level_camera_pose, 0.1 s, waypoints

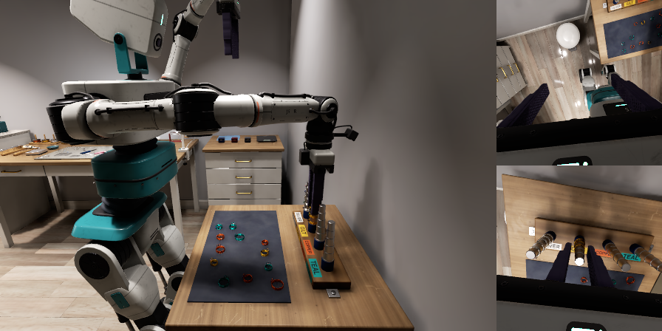R 173 325 620, 0 100 0, -2 0 -100, 32. L -54 -94 963, 0 100 0, -12 0 -99, 128. Base. Camera 420, -1 31 95, 100 2 0
R543581405500600500498500400032 L486477491500600500488500401128 B500500500

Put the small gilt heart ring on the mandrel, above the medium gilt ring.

R533581404500600500498500400029
